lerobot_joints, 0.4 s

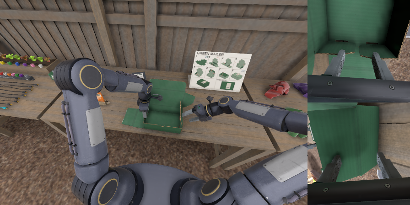R joints 43 39 42 106 -2 44 -7, 452 -143 105, 5 69 -72, 1 -72 -69, 68. L joints -15 39 -3 98 -23 51 -62, 469 120 84, -2 0 -100, -100 2 2, 51. Torso joints 492. Base. Head 8 50. Camera 47 9 701, 64 9 -77, 14 -99 0
{"right_j1.pos": 43.2, "right_j2.pos": 39.4, "right_j3.pos": 42.2, "right_j4.pos": 105.7, "right_j5.pos": -1.8, "right_j6.pos": 43.6, "right_j7.pos": -6.9, "right_grip.pos": 62, "left_j1.pos": -15.4, "left_j2.pos": 39.2, "left_j3.pos": -2.8, "left_j4.pos": 98.1, "left_j5.pos": -22.8, "left_j6.pos": 51.1, "left_j7.pos": -62.2, "left_grip.pos": 47, "t1.pos": 491.5, "forward.pos": 0.0, "left.pos": 0.0, "turn_left.pos": 0.0, "pan.pos": 7.9, "tilt.pos": 50.0}

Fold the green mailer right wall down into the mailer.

{"right_j1.pos": 25.3, "right_j2.pos": 36.0, "right_j3.pos": 30.0, "right_j4.pos": 112.5, "right_j5.pos": -11.6, "right_j6.pos": 25.5, "right_j7.pos": 4.4, "right_grip.pos": 62, "left_j1.pos": -14.9, "left_j2.pos": 40.2, "left_j3.pos": -2.8, "left_j4.pos": 97.7, "left_j5.pos": -22.7, "left_j6.pos": 50.7, "left_j7.pos": -62.5, "left_grip.pos": 47, "t1.pos": 490.8, "forward.pos": 0.0, "left.pos": 0.0, "turn_left.pos": 0.0, "pan.pos": 7.8, "tilt.pos": 50.0}
